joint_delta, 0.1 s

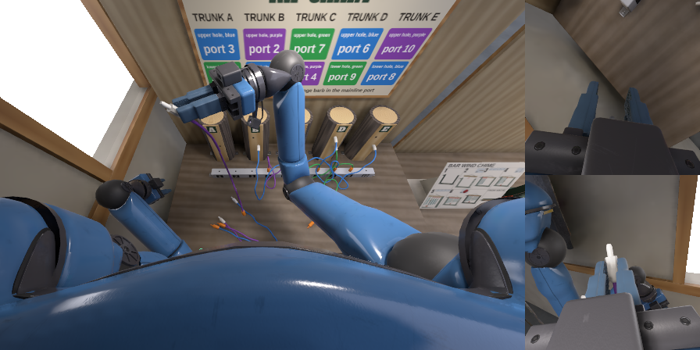R joints -23 39 118 96 -93 -23, 347 142 1514, -51 86 0, 86 51 0, 14. L joints 42 -8 140 19 -108 -90, 373 382 1119, 49 1 -87, -74 -53 -42, 36. Torso joints 831. Base. Head 0 62. Camera 95 0 1738, 47 0 -88, 0 -100 0

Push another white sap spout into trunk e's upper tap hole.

R500530495502504525486 L500500499500500500500
